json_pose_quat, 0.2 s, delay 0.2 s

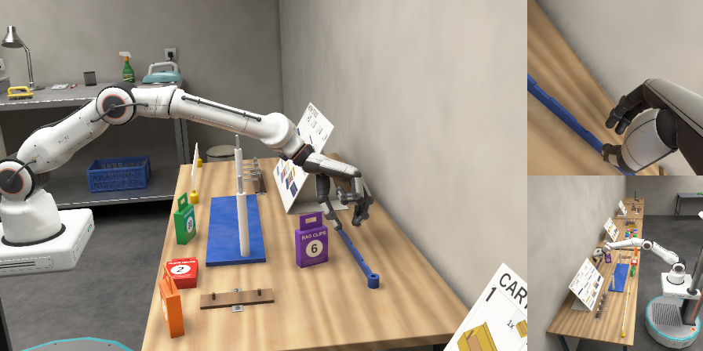R 917 -195 71, 11 -36 -93, 99 2 11, 28, tips 21 42 177, 34 91 178, 9 91 178, -14 57 94, -30 55 85. Base. Camera 607 -1439 616, 8 95 -31, 99 -10 -5
{"arm": {"position": [0.917, -0.195, 0.071], "rotation": [0.168, 0.693, 0.695, -0.091], "gripper": 0.028, "thumb": [0.021, 0.042, 0.177], "index": [0.034, 0.091, 0.178], "middle": [0.009, 0.091, 0.178], "ring": [-0.014, 0.057, 0.094], "little": [-0.030, 0.055, 0.085]}, "base": [0.000, 0.000, 0.000]}

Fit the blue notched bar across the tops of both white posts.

{"arm": {"position": [0.916, -0.195, 0.056], "gripper": 0.021, "thumb": [0.022, 0.046, 0.176], "index": [0.034, 0.087, 0.178], "middle": [0.009, 0.089, 0.177], "little": [-0.031, 0.055, 0.085]}}
